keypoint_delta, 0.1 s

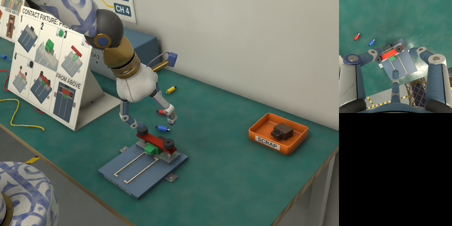R -84 497 721, 27 94 21, -17 26 -95, 70, tips 0 -43 147, 37 21 146, -37 22 147. Base. Camera 651, -6 57 82, 99 11 0

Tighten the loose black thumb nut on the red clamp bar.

R486494494489493518545490506t500500500i500500500m500500500 B500500500
